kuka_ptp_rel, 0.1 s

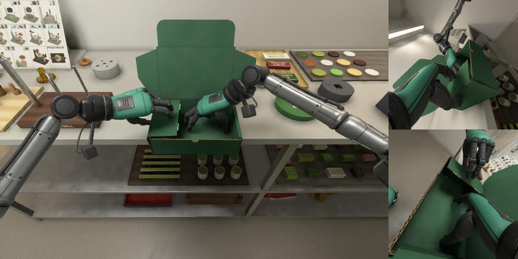R joints 66 33 -65 82 90 -64 -46, 531 -41 864, 2 3 -100, 12 99 3, 96, tips 16 -14 122, 24 106 124, 6 110 125, -10 40 66, -21 39 60. L joints 22 36 -16 109 84 -55 -69, 516 103 929, 49 -36 -80, -8 89 -45, 55, tips 15 -12 124, 24 -82 125, 6 -82 126, -9 -40 66, -22 -39 60. Torso joints 253. Base. Head 0 41. Camera 129 0 1304, 67 0 -74, 0 -100 0

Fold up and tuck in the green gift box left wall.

R: GRIP(91.9)
R: SET_middle({middle_x 0.0, middle_y -1.1, middle_z 0.0})
L: PTP_REL {A1 0.02, A2 -0.02, A3 -0.03, A4 0.01, A5 -0.05, A6 0.00, A7 0.04}
L: GRIP(53.7)
